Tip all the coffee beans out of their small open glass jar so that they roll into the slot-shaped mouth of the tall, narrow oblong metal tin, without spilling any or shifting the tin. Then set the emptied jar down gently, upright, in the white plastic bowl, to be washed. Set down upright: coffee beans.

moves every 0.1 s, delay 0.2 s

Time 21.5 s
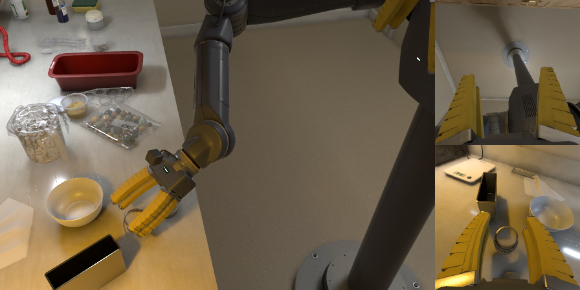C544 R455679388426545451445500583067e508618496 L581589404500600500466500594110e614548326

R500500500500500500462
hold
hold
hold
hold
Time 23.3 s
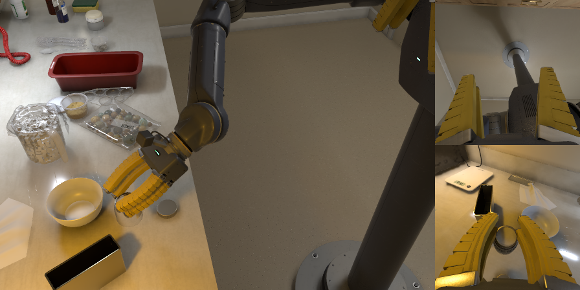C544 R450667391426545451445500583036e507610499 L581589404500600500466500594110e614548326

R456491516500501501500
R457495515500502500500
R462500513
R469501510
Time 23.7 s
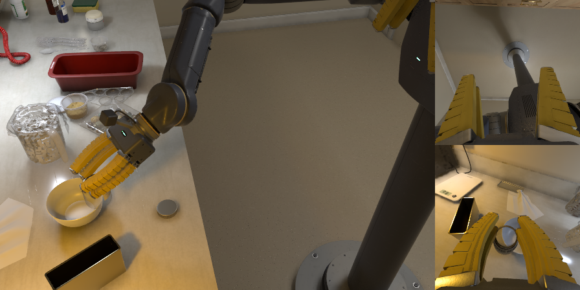C544 R433661397425545452446500584036e507604501 L581589404500600500466500594110e614548326

R478503508
R485503505
R493503502
hold
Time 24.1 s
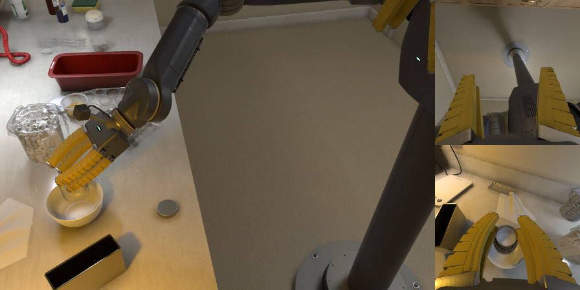C544 R421662401425546453447501585036e507605499 L581589404500600500466500594110e614548326

R500500500
hold
R500501500
R500509500
R500518500
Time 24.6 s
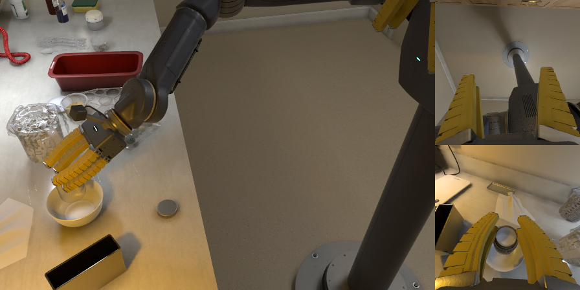C544 R420662402424546453447500585036e507605498 L581589404500600500466500594110e614548326

R500527500500500501500
R500530500
R501527500
R500518500
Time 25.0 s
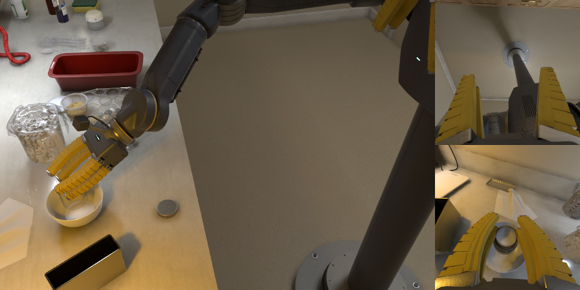C544 R420668402424546453447500585036e507610497 L581589404500600500466500594110e614548326

R500511500
R500509500500500500523
R500505500
R500502500
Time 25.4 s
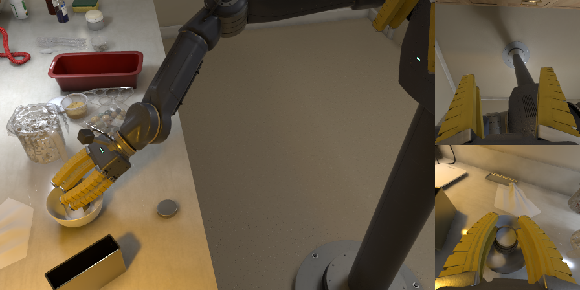C544 R420677401424545453447500585036e508617496 L581589404500600500466500594110e614548326

hold
hold
hold
hold
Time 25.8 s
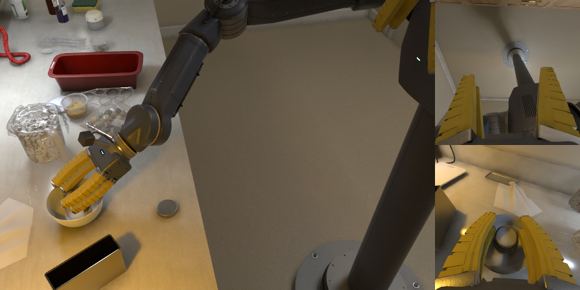C544 R420678401424545453447500585046e508619496 L581589404500600500466500594110e614548326

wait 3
R503492502
R508482505
R516472511
R526469516
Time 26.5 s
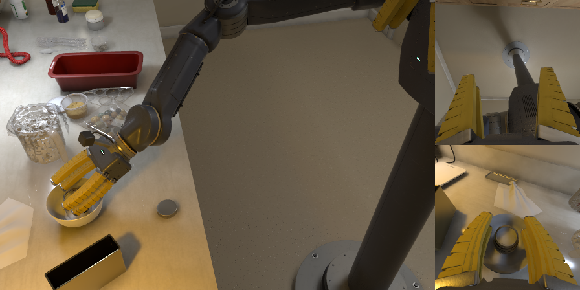C544 R420678401424545453447500585061e508618497 L581589404500600500466500594110e614548326

R535469522
R540471524e498473542
R540475524e501476538
R537480523e502482534
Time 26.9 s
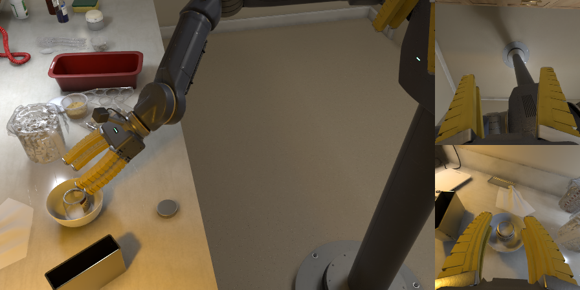C544 R430666408424545453448500585061e506609510 L581589404500600500466500594110e614548326

R530486518e502489526
R520491512e502493517
R510495505e501496508
Re500499502
